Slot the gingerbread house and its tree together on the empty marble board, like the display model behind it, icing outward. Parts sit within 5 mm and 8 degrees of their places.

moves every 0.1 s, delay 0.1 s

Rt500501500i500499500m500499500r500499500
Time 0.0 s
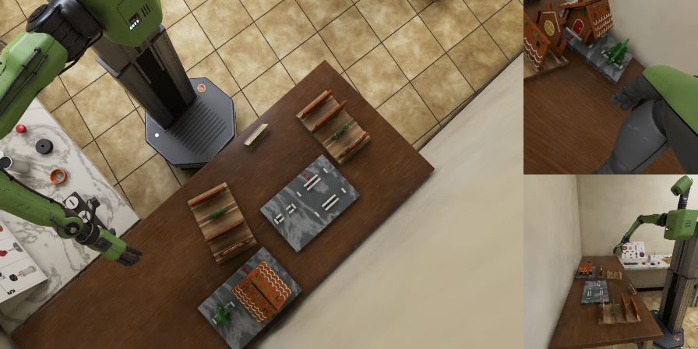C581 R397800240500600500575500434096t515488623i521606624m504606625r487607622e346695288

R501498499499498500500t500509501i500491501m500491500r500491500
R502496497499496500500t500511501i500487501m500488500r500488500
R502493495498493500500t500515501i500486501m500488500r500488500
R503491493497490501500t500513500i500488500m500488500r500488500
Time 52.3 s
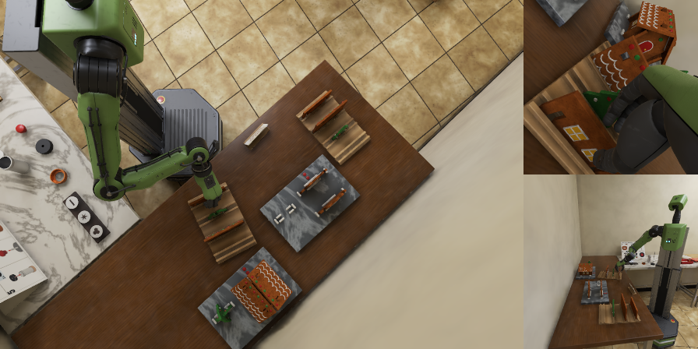C581 R457832282469593479558502419031t515524625i521569625m504570625r488570622e388783286

R498509500501500498500
hold
R500500500
hold
Rt501509500i500497501m500496501
Rt501513498i501492498m500493497
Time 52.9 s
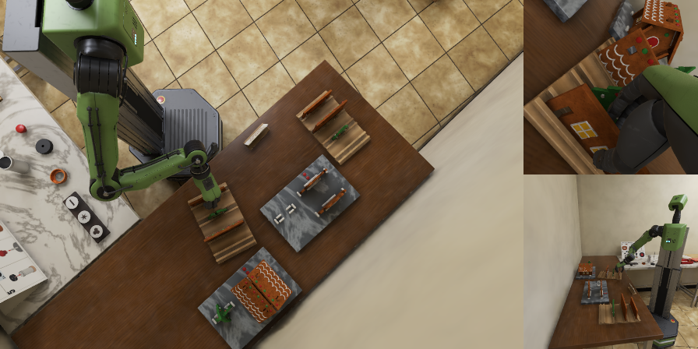C581 R457834282470594480558502419031t515524625i521569625m504570625r488570622e386783286

Rt502516496m500493497
Rt502516495i501492498m500493497
Rt502513496i500493498m500493497
Rt501511497i499493498m501493497
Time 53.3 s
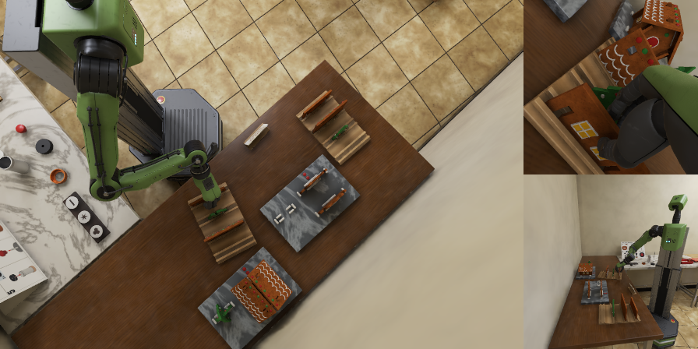C581 R457834282470594480558502419006t517541621i522561624m504561623r488570622e386783286

Rt501511497m501493497
Rt501513496m501493497
Rt500513495
hold
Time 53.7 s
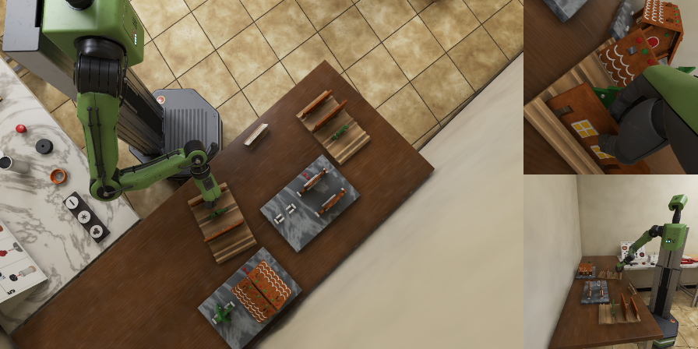C581 R457834282471594480559501419003t517542622i522561624m505559622r488570622e386783286

hold
R500493501499500500500
R500484502498500500500
R501477503497500500500
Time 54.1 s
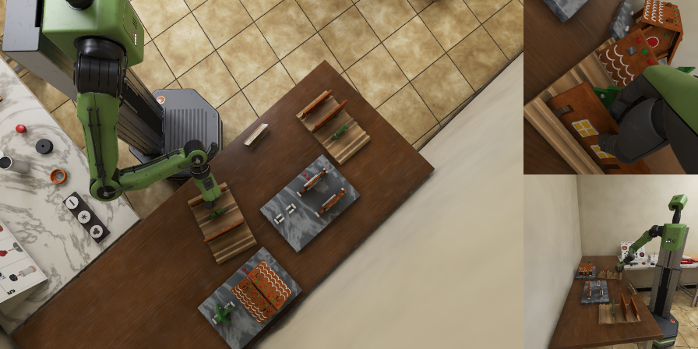C581 R457833282471593480559501419003t517542622i522561624m505559622r488570622e386783286

R504472503496499499500
R511468502495496498500
R520465500495493497500
R527463496494490496500
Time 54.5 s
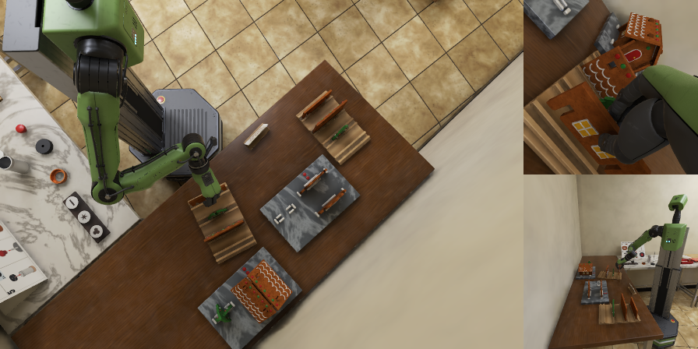C581 R459822283473593474561496421003t517542622i521561624m505559622r488570622e390780283

R531463492493489496500
R532465488492488496500
R533466485491488495500
R534468481490489495500
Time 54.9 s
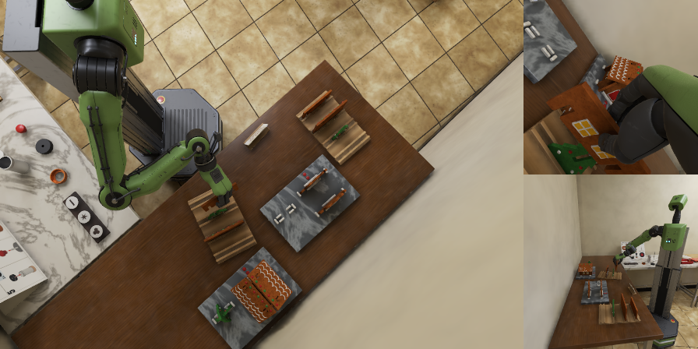C581 R472807279483591462571485432003t517542622i521561624m505559622r488570622e398776278

R535469477490490494500
R535471474490490494500
R534472473490490494500
R532473471490491494500
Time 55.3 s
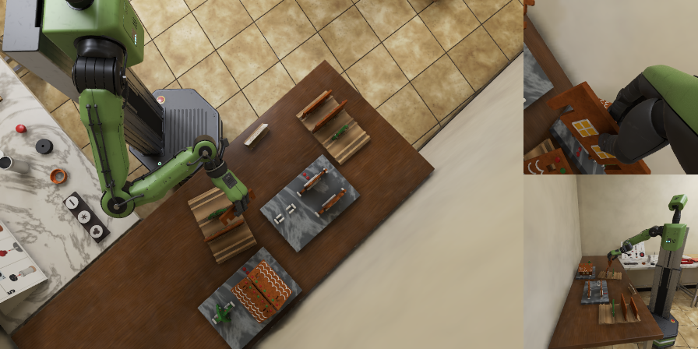C581 R489793268498584446580468449003t517542622i521561624m505559622r488570622e405763271

R531473469490491494500
R531474467491491494500
R530475465492491494500
R528475464493491494500
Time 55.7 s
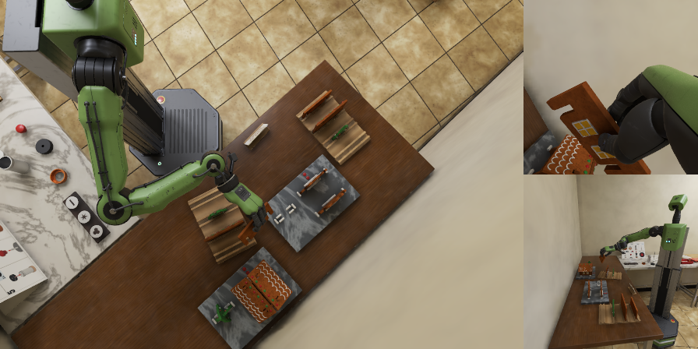C581 R501783256511577437582457462003t517542622i521561624m505559622r488570622e407754266

R527474463493491495500
R526473462494490495500
R525472462495490496500
R523471464496490497500
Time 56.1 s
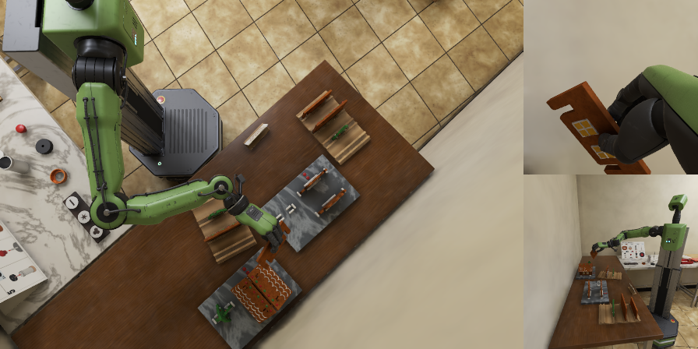C581 R515770238527568432583447480003t517542622i521561624m505559622r488570622e410734262

R520471466498490497500
R517472471499491498500
R513476477500492499500
R509481484500493499500
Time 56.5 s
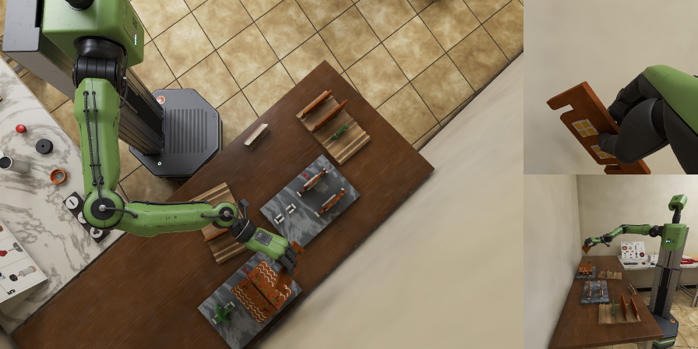C581 R523759225538565434583444493003t517542622i521561624m505559622r488570622e414719262

R506485488500495500500
R503491494500497500500
hold
hold
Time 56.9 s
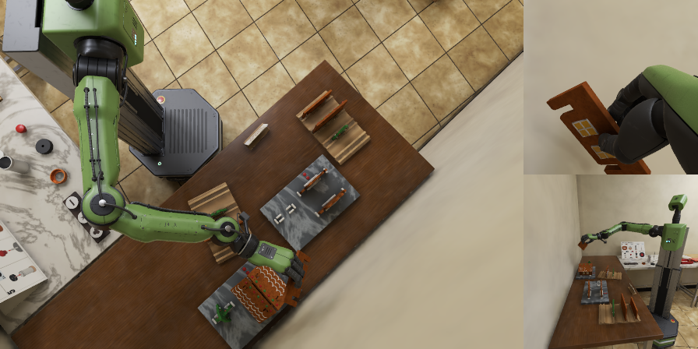C581 R526754221542565437583444498003t517542622i521561624m505559622r488570622e415716263

hold
hold
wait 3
B500500505
B500500519
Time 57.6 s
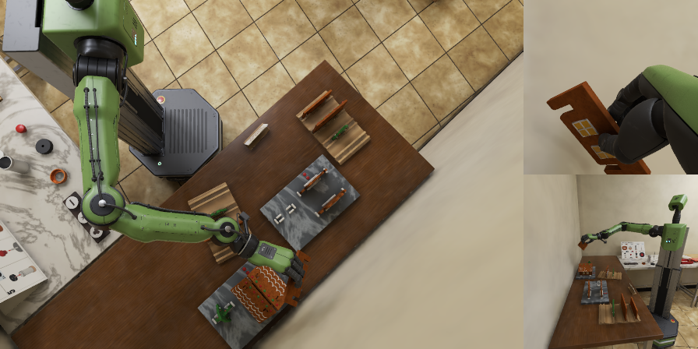C581 R526754221542565437583444498003t517542622i521561624m505559622r488570622e415716263

B500500537
R502499502 B500500549
B500500548
B500500535
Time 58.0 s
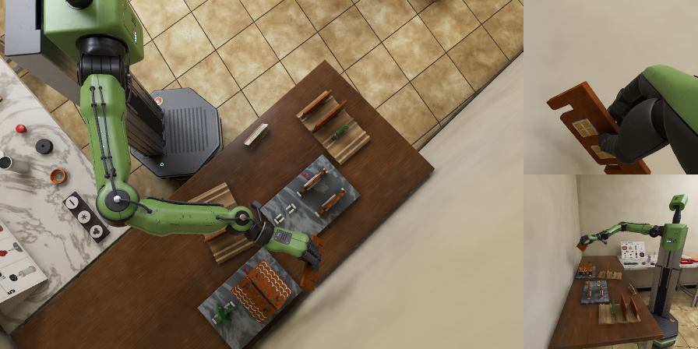C581 R543754237549565442583444507003t517542622i521561624m505559622r488570622e430716267

B500500515
R497500498
R497500497
hold
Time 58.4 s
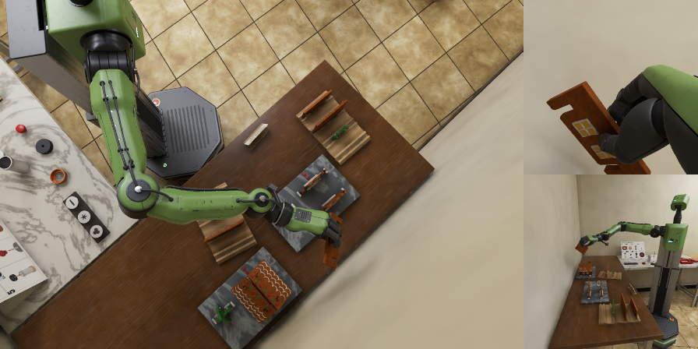C581 R549754244551565444582444511003t517542622i521561624m505559622r488570622e433716269

hold
hold
hold
hold
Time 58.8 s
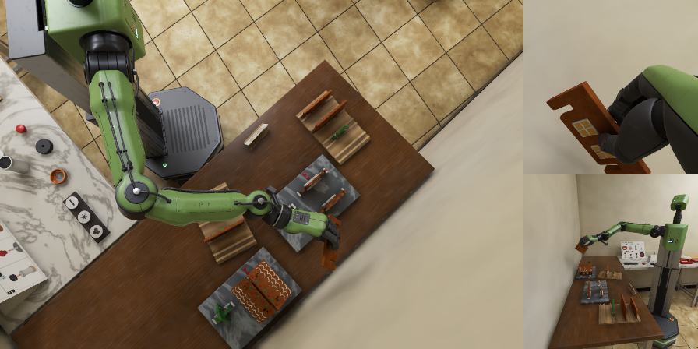C581 R549754244551565444582444511003t517542622i521561624m505559622r488570622e433716269

hold
R500502500
R500506501e500507500
R500511501e500512500
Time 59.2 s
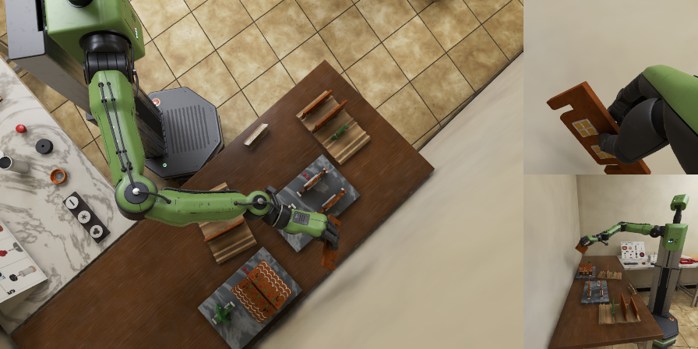C581 R549754244551565444582444511003t517542622i521561624m505559622r488570622e433717268

R500516500e501516500
R500519500e500518500
R500523500e500522500
R501526501e499524500
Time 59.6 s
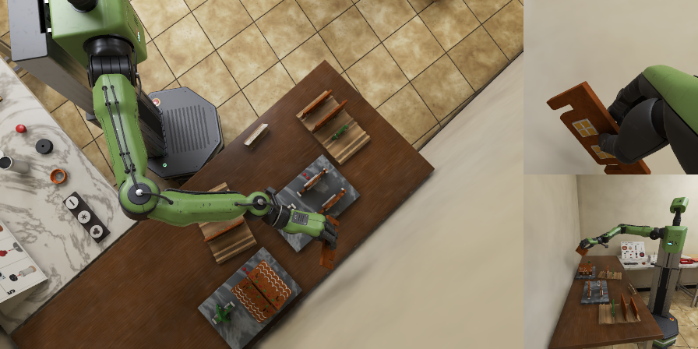C581 R549762244551565444582444511003t517542622i521561624m505559622r488570622e433725268

R501526500e500524500
R501524500e500523500
R501524500e500523500
R501523501e500523500
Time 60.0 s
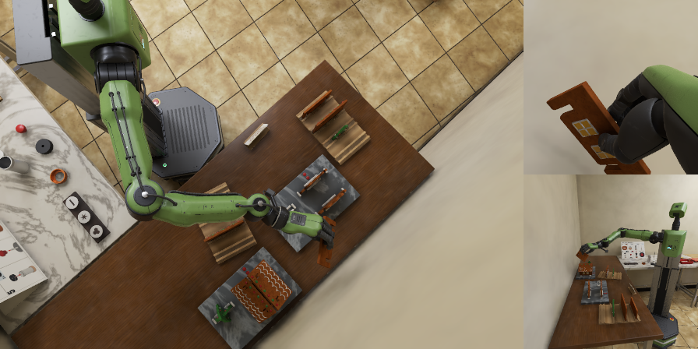C581 R549773244551565444583445511003t517542622i521561624m505559622r488570622e433735268

R501524501e500524500
R501524500e500524500
R501524500e500523500
R501523500e500523500
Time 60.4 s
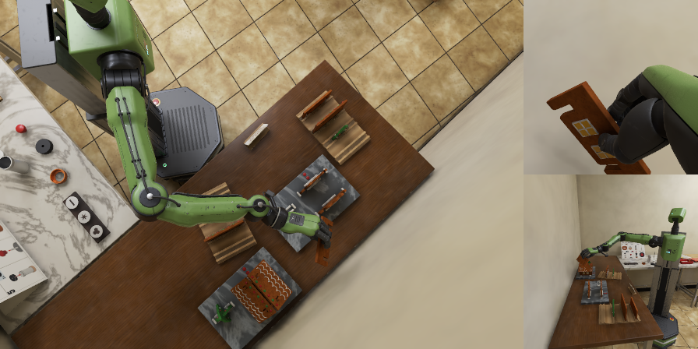C581 R549783244551566444583445511003t517542622i521561624m505559622r488570622e433746268

R501523501e500523500
R501523501e500523500
R501523500e500523500
R501523500e500523500
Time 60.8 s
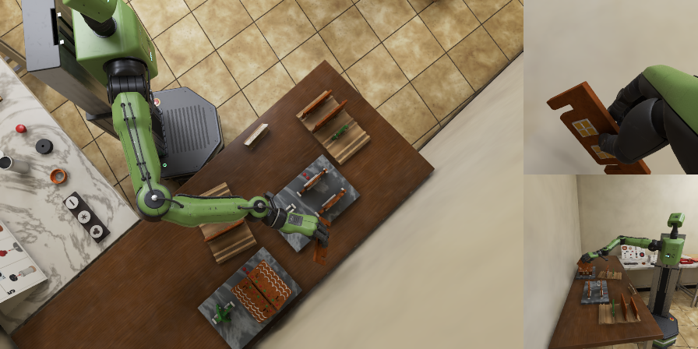C581 R549793244551565444583445511003t517542622i521561624m505559622r488570622e433756268

R501523500e500522500
R501524500e500523500
R501525500e500523500
R501523500e500523500
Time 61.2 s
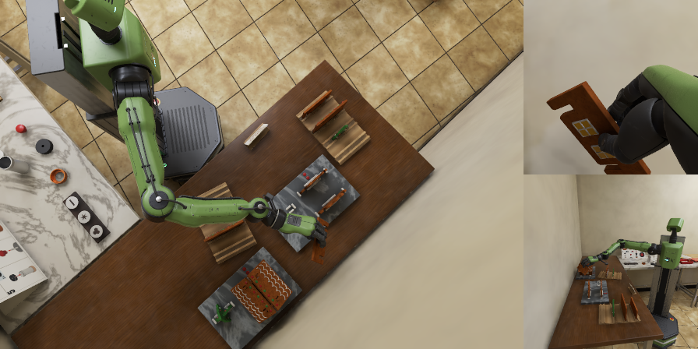C581 R549803244551565444583445511003t517542622i521561624m505559622r488570622e433766268

R501523501e500523500
R501523501e500523500
R501523501e500523500
R501523500e500523500
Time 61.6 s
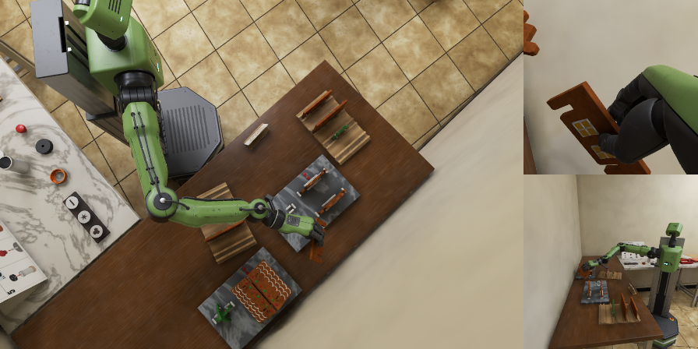C581 R549813244551565444583445511003t517542622i521561624m505559622r488570622e433775268

R501522500e500522500
R501519500e501520500
R501514500e501516500
R500509500e500511500
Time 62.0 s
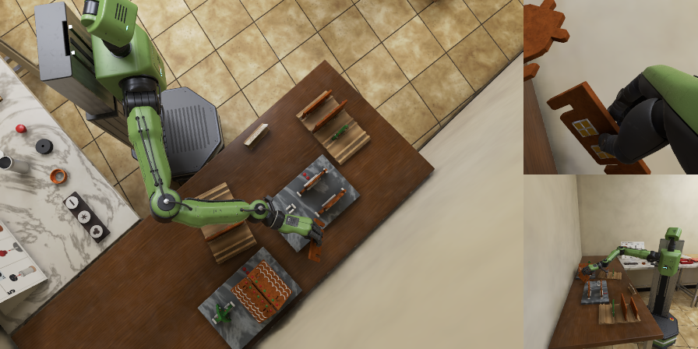C581 R549820244551565444582444511003t517542622i521561624m505559622r488570622e433782269

R500504501e500505500
hold
hold
R499500500
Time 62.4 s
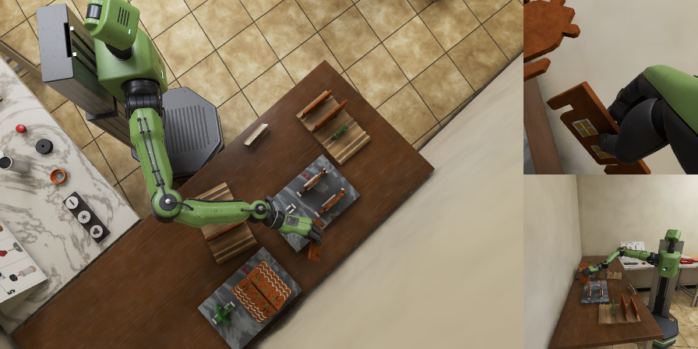C581 R549823244551565444582444511003t517542622i521561624m505559622r488570622e433785269

hold
hold
R501499498500498501500
R503497495500495502500
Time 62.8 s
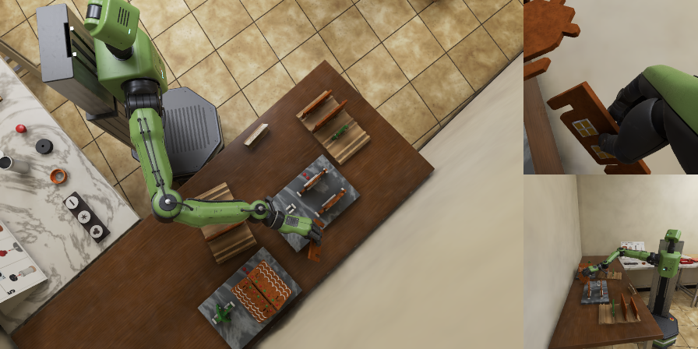C581 R549823244552565444582444511003t517542622i521561624m505559622r488570622e433785269

R505495493500492503500
R505492493500490505500
R506489494500487506500
R505484497499485508500
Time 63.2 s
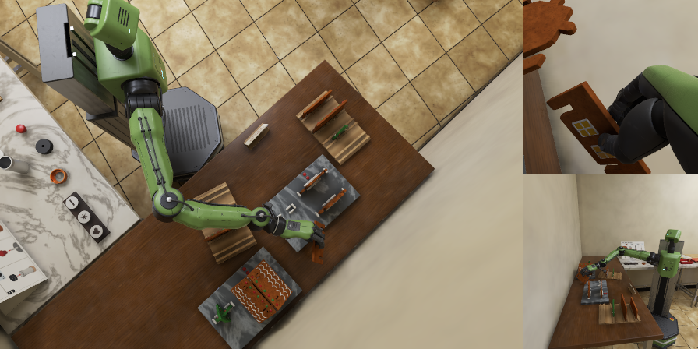C581 R551821241554567449583448519003t517542622i521561624m505559622r488570622e435781270

R505482502499485509500
R503480507499485509500
R502481512500485510500
R501481514500486511500
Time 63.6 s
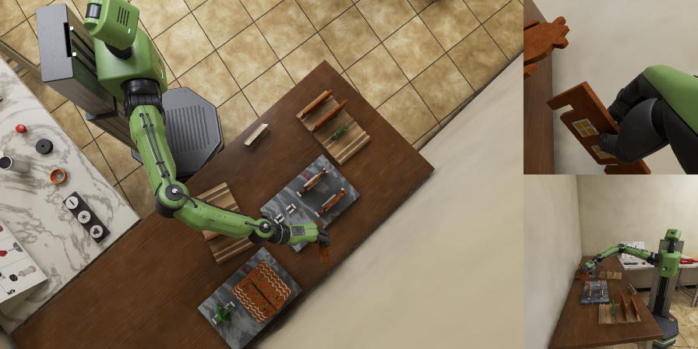C581 R553813243555574462582460540003t517542622i521561624m505559622r488570622e441770275

R501480518500487511500
R500480522499486512500
R499480527499486513500
R498482530499486514500
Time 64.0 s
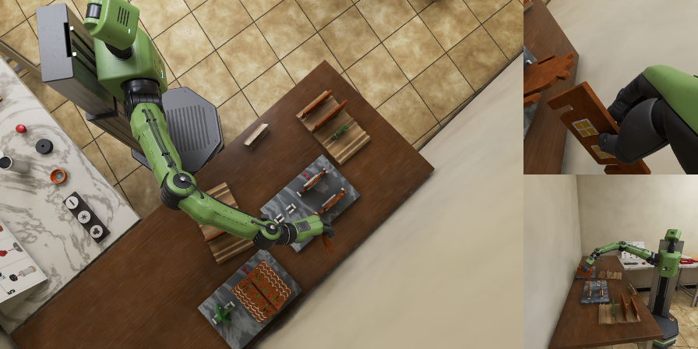C581 R553805251548583472578474557003t517542622i521561624m505559622r488570622e449762282

R497484533499487514500
R496486535499488515500
R495490536499489515500
R496497536499489514500
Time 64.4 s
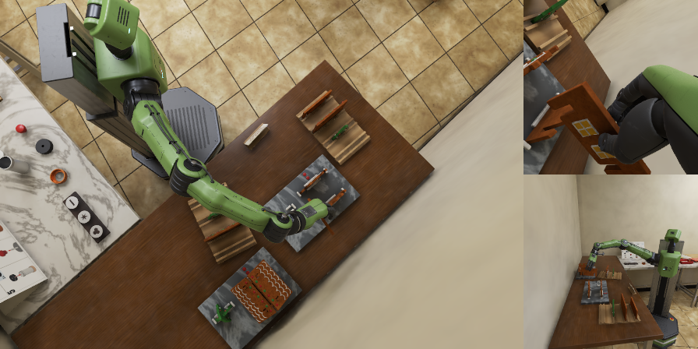C581 R551799265534591478570491571003t517542622i521561624m505559622r488570622e457756291

R498508529499492511500
R500520519499495507500
R501526510
R502523505
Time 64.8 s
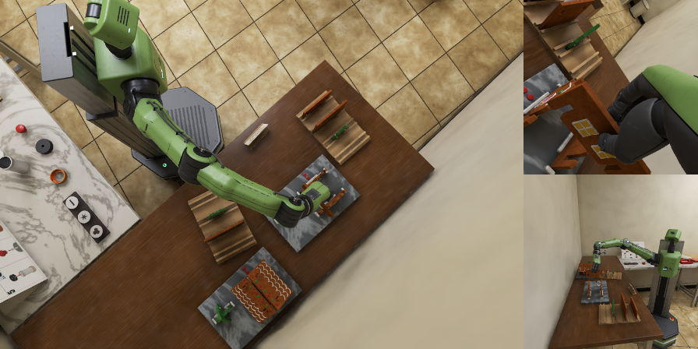C581 R550804276524595479563501578003t517542622i521561624m505559622r488570622e461756294

R502515503
hold
R500501501500500500500
hold
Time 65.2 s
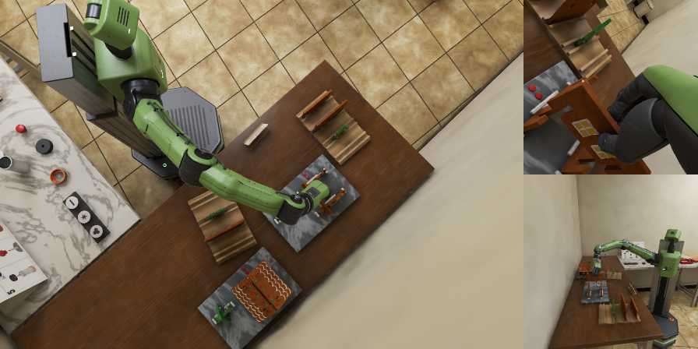C581 R551810277524595479563501578003t517542622i521561624m505559622r488570622e461756294

R500499500
R500495500
R500488500
R500481500
R499475501
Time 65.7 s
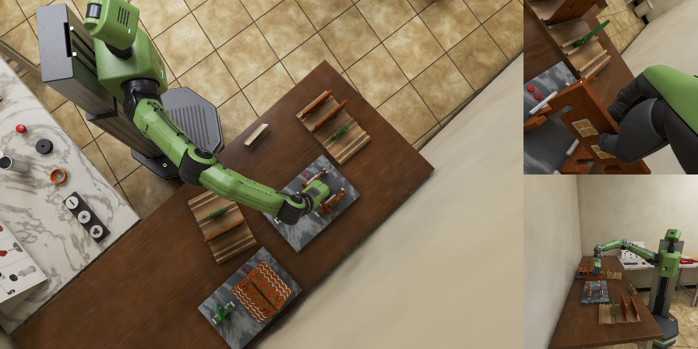C581 R551807277524595479563501578003t517542622i521561624m505559622r488570622e461756295

R498474500
R497477498
R497487496
R496498495500500501500
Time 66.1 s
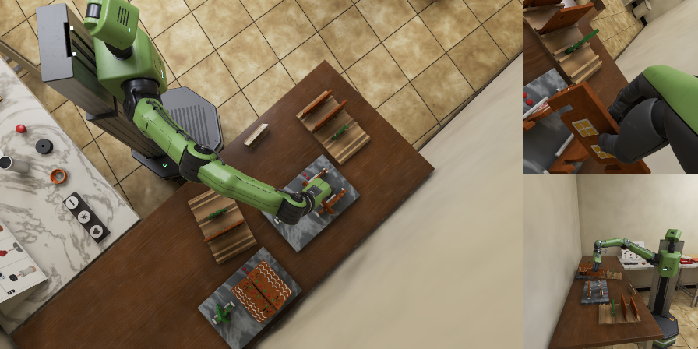C581 R550797276524595479563501578003t517542622i521561624m505559622r488570622e462754296

R497503496
hold
hold
R500500501
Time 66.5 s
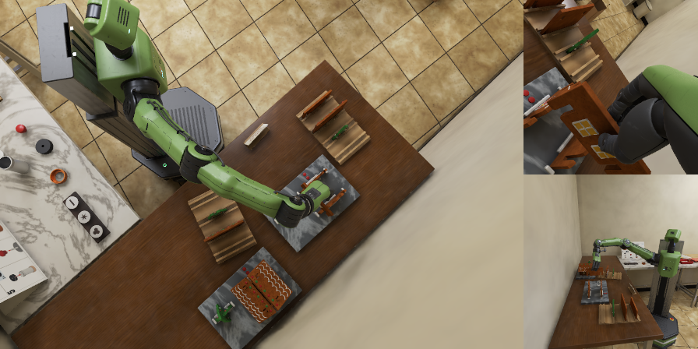C581 R549797275523595479563502578003t517542622i521561624m505559622r488570622e462755296

R500502500e500504500
R500507500e500508500
R500509500e500510500
R500506501e500507500
